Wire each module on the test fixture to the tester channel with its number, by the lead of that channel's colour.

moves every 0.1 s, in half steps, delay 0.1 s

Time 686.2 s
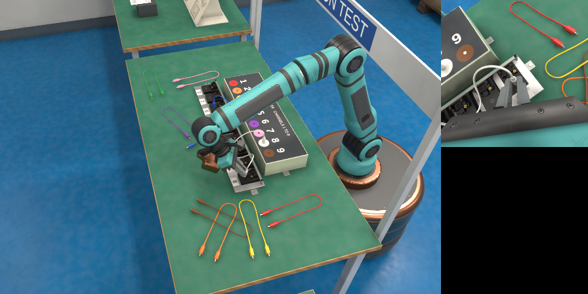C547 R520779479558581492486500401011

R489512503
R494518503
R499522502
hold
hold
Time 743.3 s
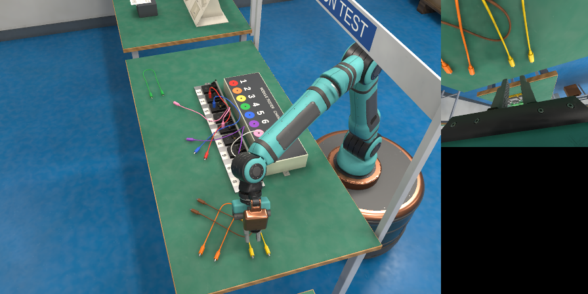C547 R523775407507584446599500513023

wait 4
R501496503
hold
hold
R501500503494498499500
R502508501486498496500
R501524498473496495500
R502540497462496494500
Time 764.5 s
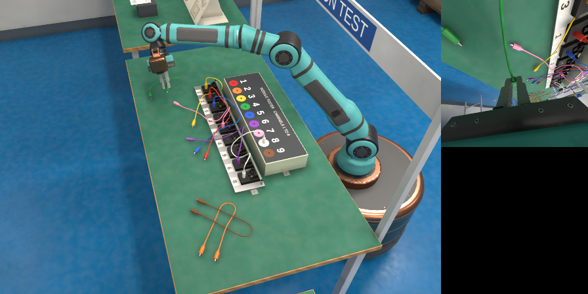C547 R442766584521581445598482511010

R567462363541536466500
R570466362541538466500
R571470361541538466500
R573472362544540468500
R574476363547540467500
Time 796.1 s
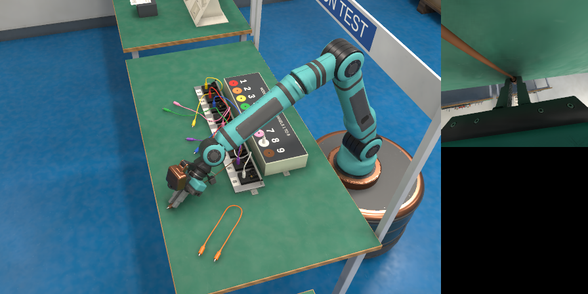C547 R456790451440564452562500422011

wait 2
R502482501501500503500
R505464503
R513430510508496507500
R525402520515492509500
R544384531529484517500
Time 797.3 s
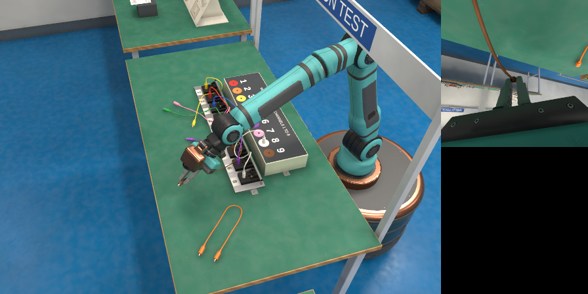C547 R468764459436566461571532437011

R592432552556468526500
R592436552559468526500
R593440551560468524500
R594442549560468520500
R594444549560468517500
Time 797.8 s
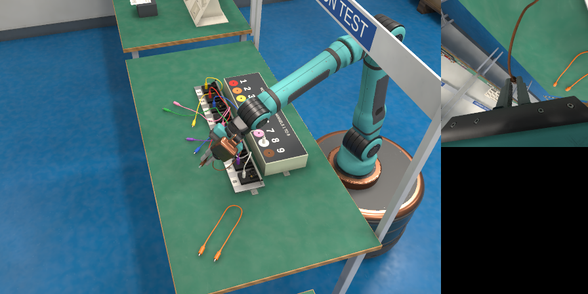C547 R486751469431567473572564473011

R594446549561468515500
R594446549562468513500
R597450548561466511500
R596456545561466506500
R596464545562466502500
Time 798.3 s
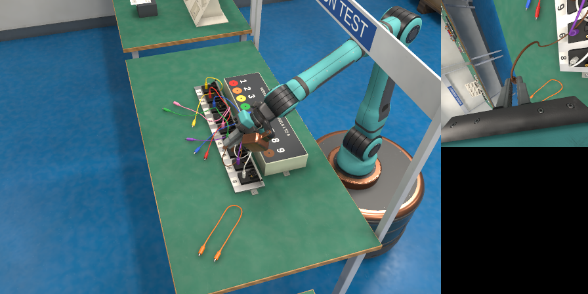C547 R505741478428568485565573519011

R595476544562466497500
R593486543561464492500
R592498541561464487500
R590514540559464484500
R591536538557464478500
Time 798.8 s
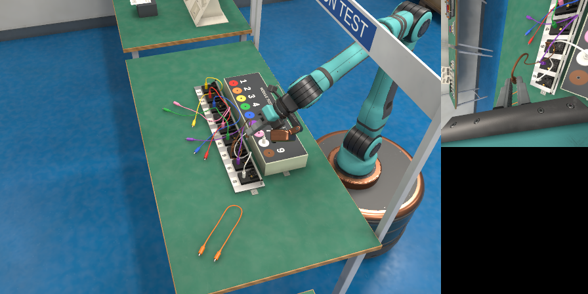C547 R524736487431573498556555563011

R590558537555464474500
R591584535551462472500
R587602533547464472500
R576606529539470474500
R561596522529476478500
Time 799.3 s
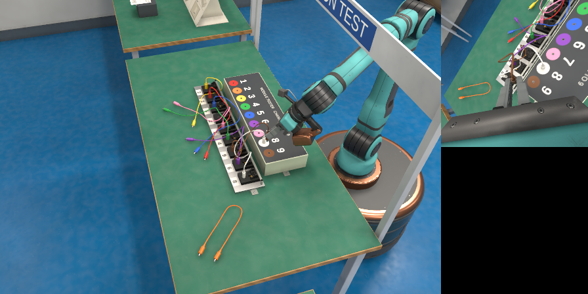C547 R541748494442581511541518589011

R542570516518484485500
R526544511511490490500
R515524506506494494500
R510514503
R506508501
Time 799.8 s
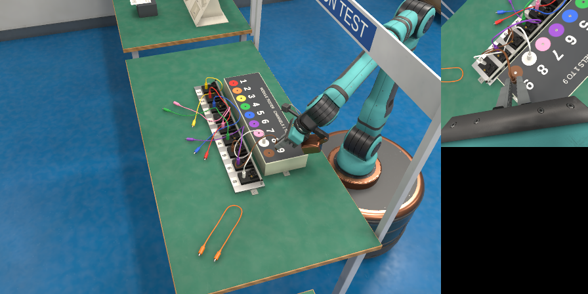C547 R550762497449585516531501595011

hold
hold
hold
hold
R482500508
R464502514
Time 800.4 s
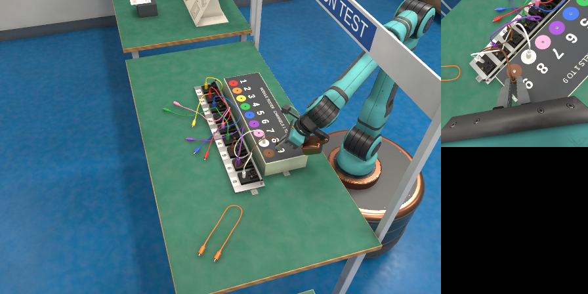C547 R550764497450585516531500595011

R458508517
R464512514
R479516508
R490516506
R498514503
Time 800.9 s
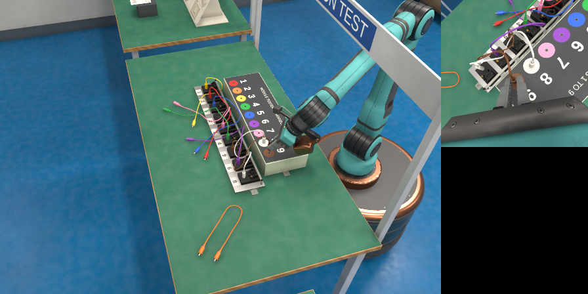C547 R543766499450585516531500595011

R501510503
R502512501
R502512501
R504512500
R508510498
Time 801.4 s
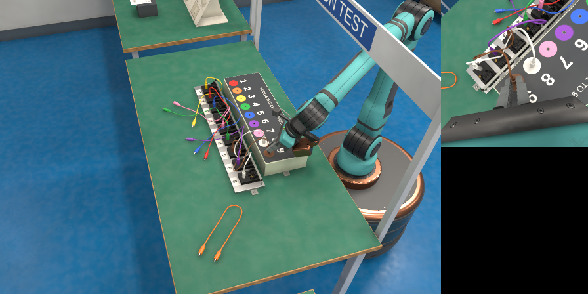C547 R543769499450585516531500595010

R510512499
R510516499
R506520501
R506524501
R503522502
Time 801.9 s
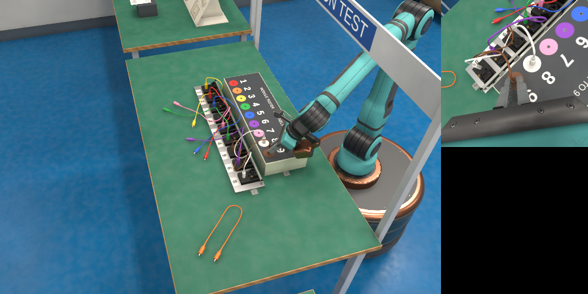C547 R544770499448584516530500595011

hold
R503516502500500496500
hold
hold
R504516500
R506516501
R503516502
R501516503
hold
R502516501
R503516502
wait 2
R503506502
R503496502
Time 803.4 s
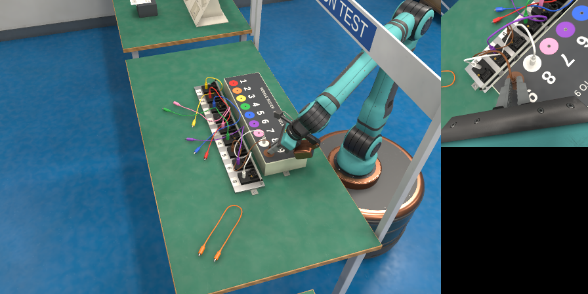C547 R544771499448584516530500595011

R503494502
hold
hold
hold
R503494502500500500513
hold
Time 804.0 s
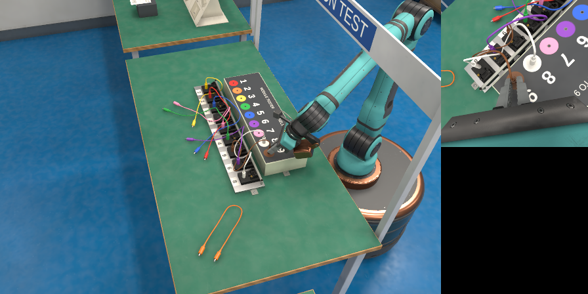C547 R544771499449585516530500595011

hold
R502496501
hold
hold
R507486500
R518470497
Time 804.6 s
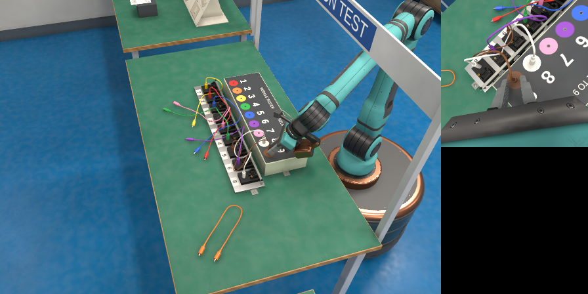C547 R544770499450585516530500595024

R536440491
R550416486
R557400478500502500500
R552396471496504502500
R527408451490512506500
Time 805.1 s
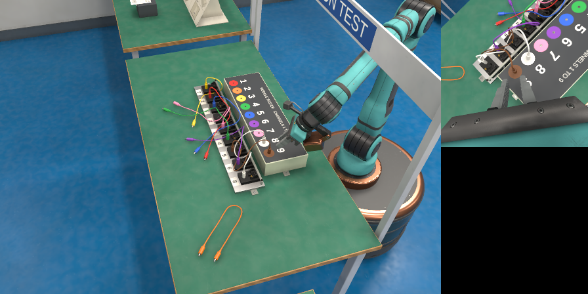C547 R552757496449585516531500595024

R495424430482522510500
R459446404473532514500
R434464384465540516500
R419480373458544517500
R411494371453544516500
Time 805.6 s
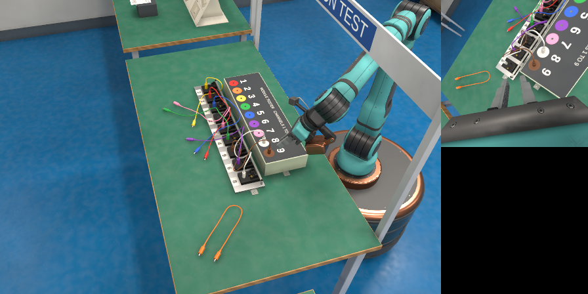C547 R547744479446583513547517587024

R409510372450544514500
R407524375447544511500
R407538382444542504500
R408550388443542499500
R409556395442540491500
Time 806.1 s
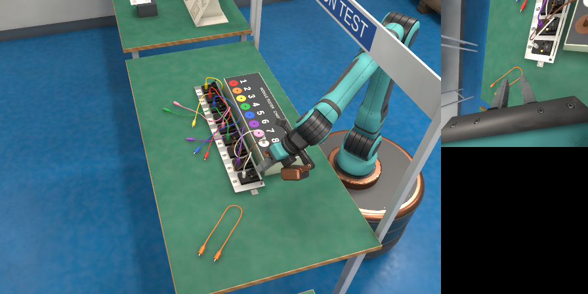C547 R529748454443582502568546557024

R411560399441538486500
R413562404442536480500
R414560410443534475500
R415554415444532469500
R418550419446532466500
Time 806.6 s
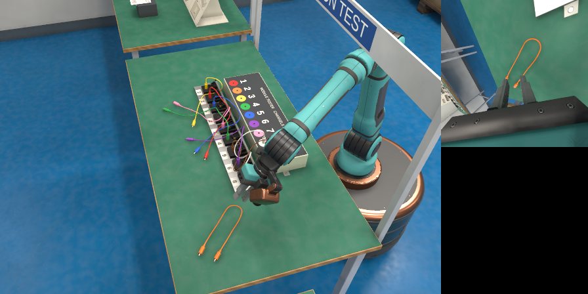C547 R511760433451586484584551517024

R418548423448530462500
R419546424450530459500
R420544427454528456500
R424540432457526456500
R433534440461522460500
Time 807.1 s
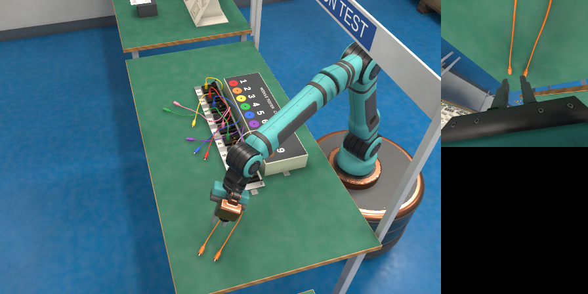C547 R495770418470588462595526483024

R446526450468520465500
R463516464478514475500
R477508477486508485500
R487504487491504492500
R494502494494502494500
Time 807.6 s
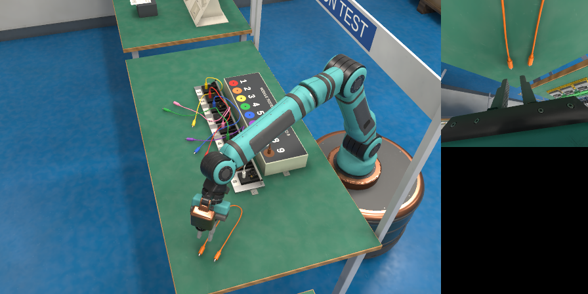C547 R486775409482585450595502470024

R497500498
hold
hold
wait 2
R502498501496502502500
R500502500491504504500
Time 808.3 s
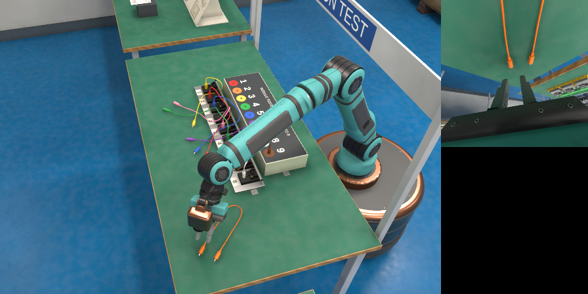C547 R485776408484584448595500469024

R500510500483506506500
R497520501475508511500
R496534500467508513500
R495544501464510514500
R494550503470510512500
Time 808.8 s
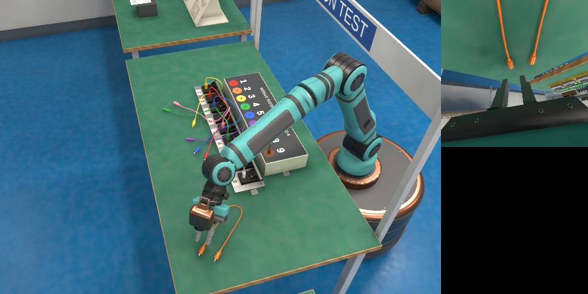C547 R484779407478576439594500466024

R495548504479508508500
R498540503488506505500
R501528503494502503500
R501514503
hold
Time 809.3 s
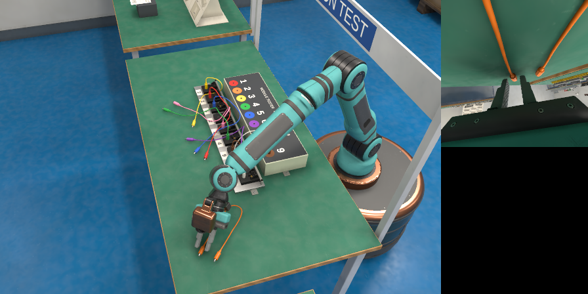C547 R483789407471565430592500462024

hold
hold
R502496501500500500476
hold
hold
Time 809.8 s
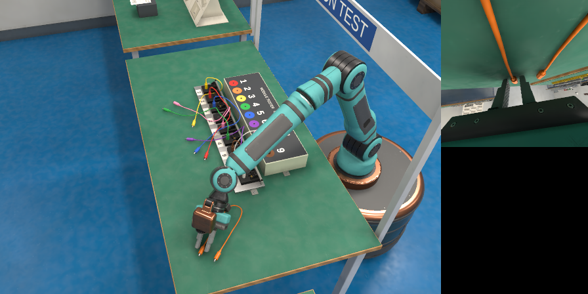C547 R483789408470564429592500462012

hold
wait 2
R501482503
R500466507
R495438520500502496500
R488420540502502492500
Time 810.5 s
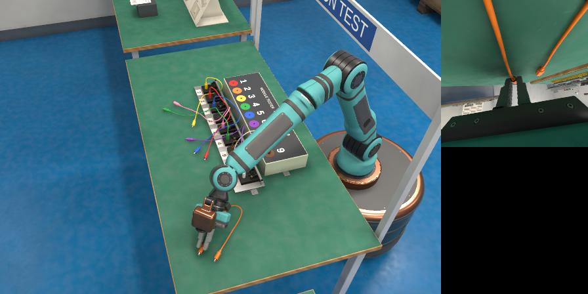C547 R483787408471564429592500462011

R477420570506504485500
R466430601511506478500
R457444628513508475500
R453452642516510472500
R451460650517510471500
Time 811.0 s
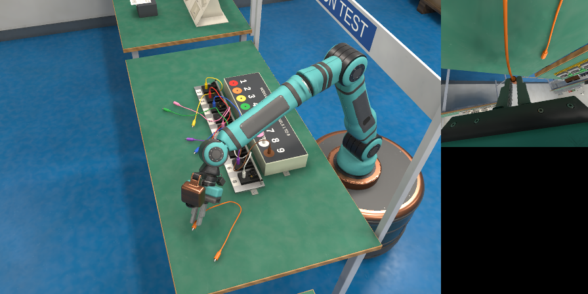C547 R477773425476571434590491458011

R450464652520510470500
R449468653520512470500
R450470654520512470500
R449474656519512472500
R449474656519512472500
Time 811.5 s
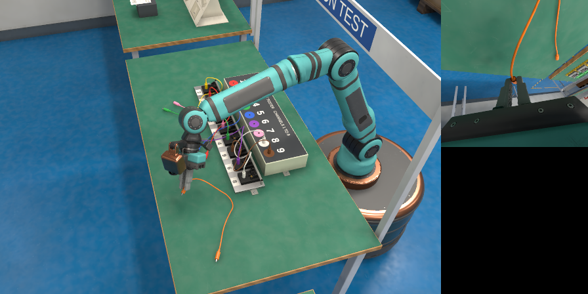C547 R467767454488583445584479450011

R449476656519512472500
R449478656522514471500
R449482656522514471500
R449484656524514472500
R450486659524514472500
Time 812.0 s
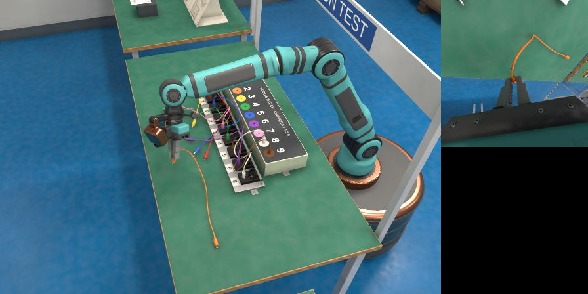C547 R457763485500591458573471439011

R450488659525514473500
R455488659525514473500
R459488659525514473500
R467488662527516474500
R475486664529516475500
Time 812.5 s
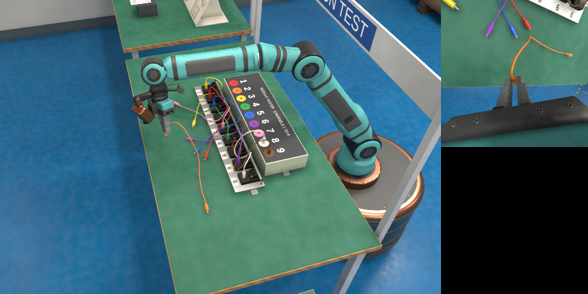C547 R447760517514595472561469427011

R492482663531518474500
R512480656534520474500
R545476636536520475500
R576476610537520477500
R610476577537518480500
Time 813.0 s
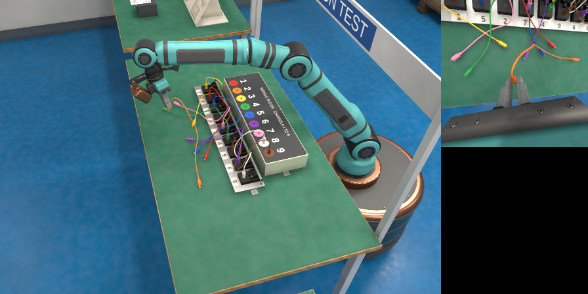C547 R448757548528595490545477414011

R636480548536518482500
R649502528535516481500
R650526517532514477500
R630546512528512477500
R604554508522508478500
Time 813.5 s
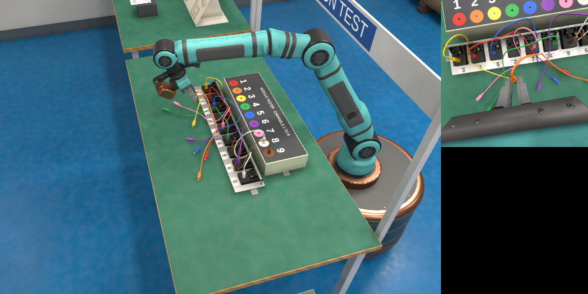C547 R475757557541591508532494405011

R570544507516506484500
R545532503511504490500
R525518501506502494500
R516510500
R510504499502500497500
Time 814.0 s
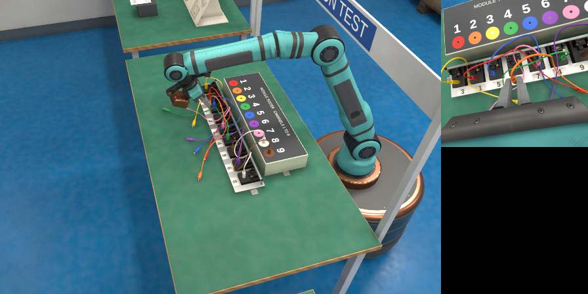C547 R486765558550585515528500404011

R505502499501500498500
hold
hold
hold
hold
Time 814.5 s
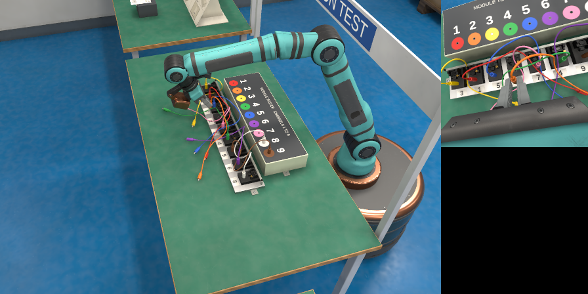C547 R487766558551585515528500404011

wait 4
R513498501
R523502504
R526516506
R524530507
R516548505
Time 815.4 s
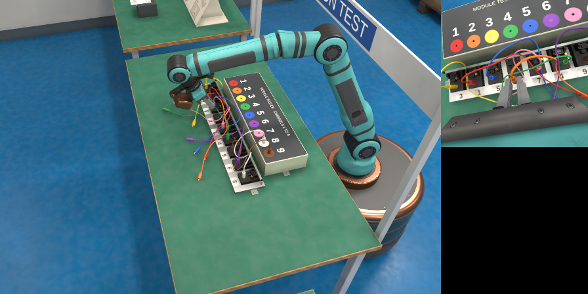C547 R490767559551585515528500404011

R511556502
R512552503
R515540502
R522524506
R526512506
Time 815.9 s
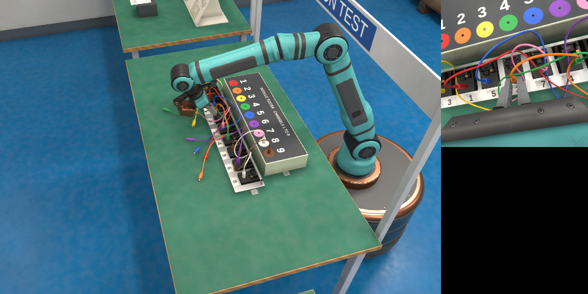C547 R492777560551585515528500404011

R524504507
R519500504
hold
R504502500
R502504501
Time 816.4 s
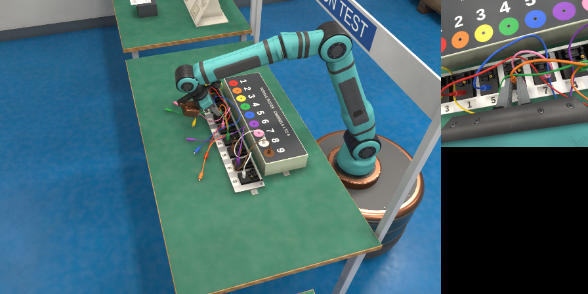C547 R496779561551585515528500404011

R502508501
R498510499
R494510499
R494512499
R492514498
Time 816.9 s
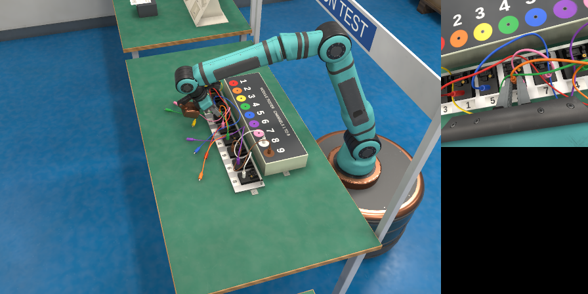C547 R496780561552584515528500404011

R497520498
R498524499
hold
hold
hold
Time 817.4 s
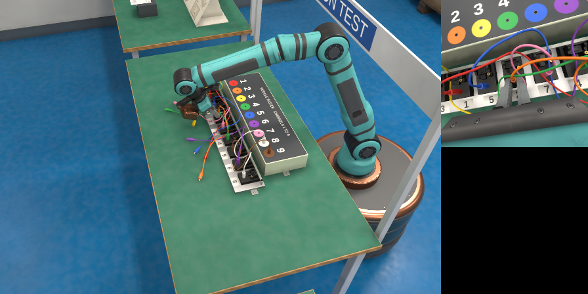C547 R495781560552584515528500404011

hold
R500514500
R498514499
R503514499
R504514500
hold
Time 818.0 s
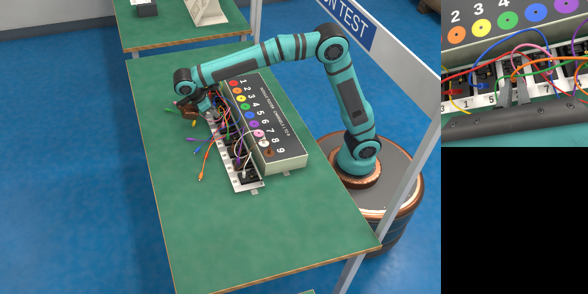C547 R495781560552584515528500404011

R503514499
hold
hold
R503504499
R503496499
R503494499
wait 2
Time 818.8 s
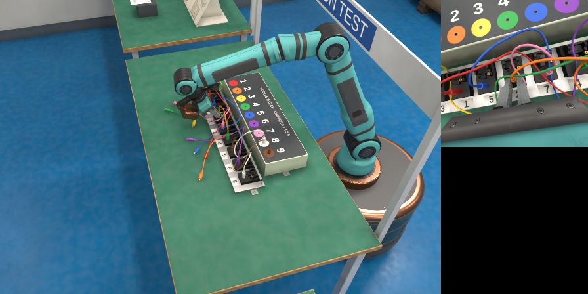C547 R495781560551584515528500404011

hold
R503492499500500500512
hold
hold
R500498500
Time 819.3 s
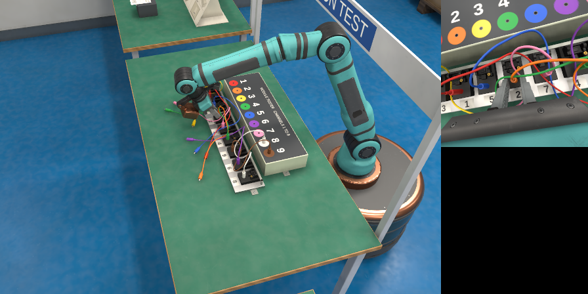C547 R495781560551585515528500404023

hold
hold
hold
R495484497
R482466494
R463434488499500502500
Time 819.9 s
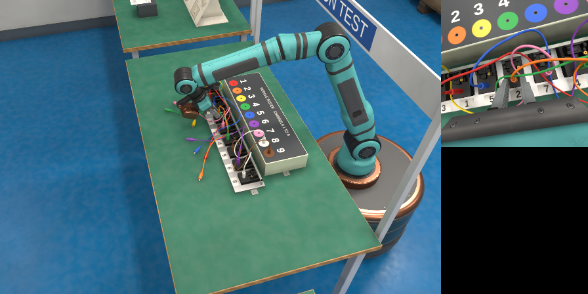C547 R495780560551585515528500404023

R447408483498500503500
R439396469494496510500
R440402453486490515500
R450426428475480522500
R461452405465470528500
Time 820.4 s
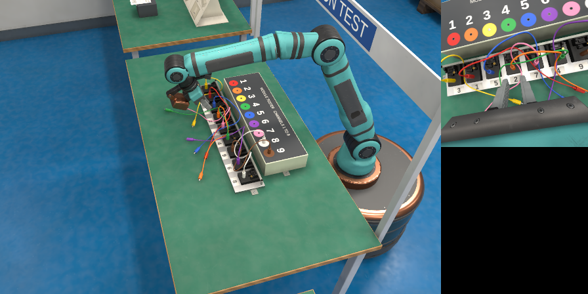C547 R485765556547587513530498405023

R472476386456462532500
R480490372451456531500
R483502364450452533500
R487508362450450533500
R489514361454450535500
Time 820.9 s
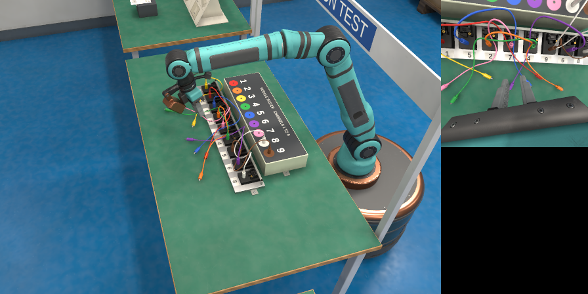C547 R478759534527596497555481418023

R494518364455450536500
R498526366457448537500
R502530371458448540500
R508538377461450542500
R514546385463452543500
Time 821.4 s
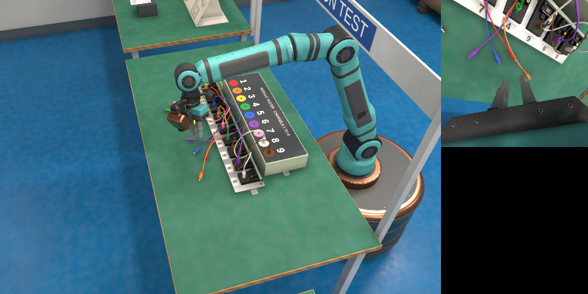C547 R476763507509596474584478450023

R520552403468458542500
R522550424474464536500
R519540448481474528500
R514528469489484519500
R509516485493492512500
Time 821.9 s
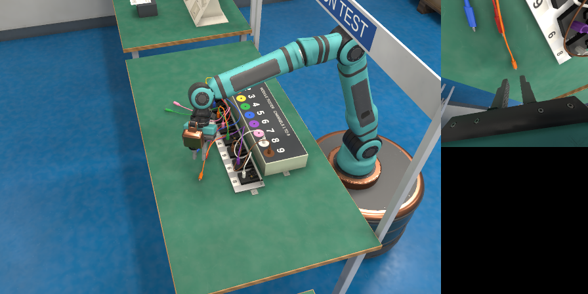C547 R479773488495589455598495480023

R507508492496494507500
hold
hold
hold
hold
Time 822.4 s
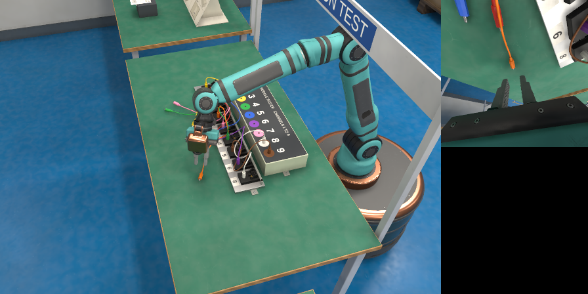C547 R480775486492587452599500484023

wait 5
R502500501495502501500
R502504501492502502500
R501514498482504503500
R499524497474504505500
R499538495465504507500
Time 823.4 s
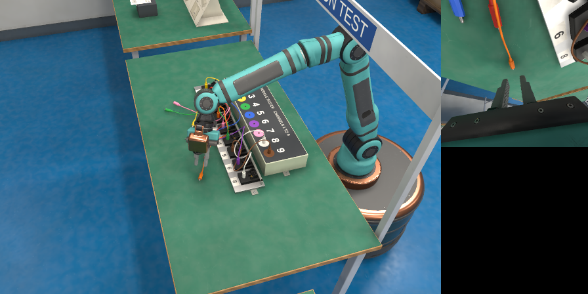C547 R480777485491584447599500483023

R500548496463506508500
R499552497468506507500
R500550500476504505500
R500540500485502502500
R501528498
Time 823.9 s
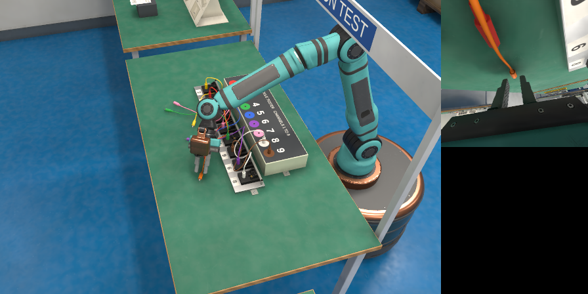C547 R480786485486572432598500480023

hold
R502504501
hold
hold
R502498501500500500476
hold
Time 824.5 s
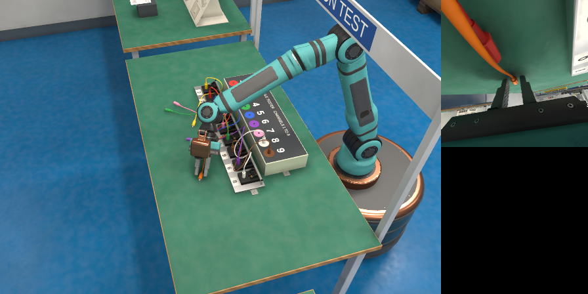C547 R480790485485569429598500480023

hold
hold
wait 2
R502482501
R502464504501500503500
R505430512500498507500
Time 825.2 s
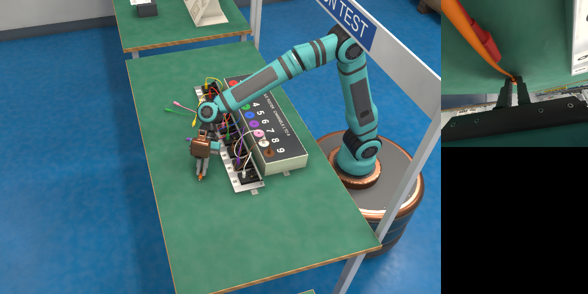C547 R480789485485569429598500480011

R507400523501494514500
R512378542503490527500
R519370562505486538500
R527370581510482550500
R533376594514478555500
